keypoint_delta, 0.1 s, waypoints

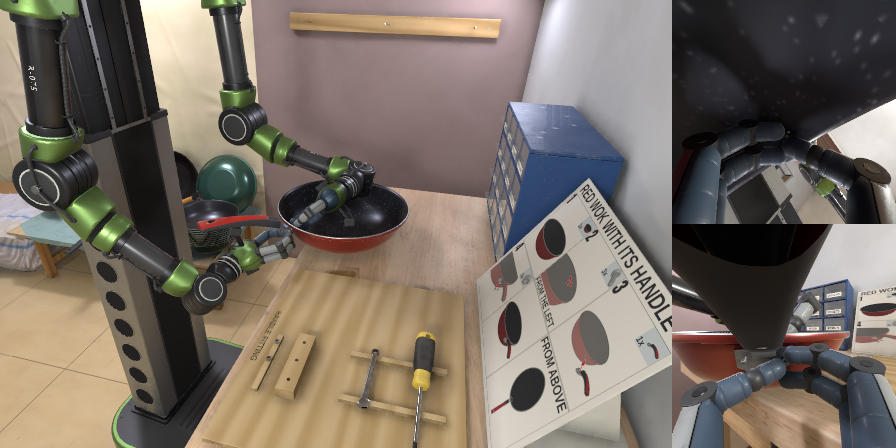R -93 498 839, 88 -29 38, 38 -8 -92, 0, tips 0 -7 129, 12 9 131, -12 2 128. L -92 487 844, -76 44 -48, 14 -61 -78, 0, tips 0 8 128, 12 -8 131, -12 -4 128. Base. Camera 1439, 1 49 87, 100 -2 0

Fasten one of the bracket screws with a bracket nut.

R499499500502503500501503500t500506496i500490494m500499499 L499502503498493495506507493t500495497i500508495m500500500 B500500500
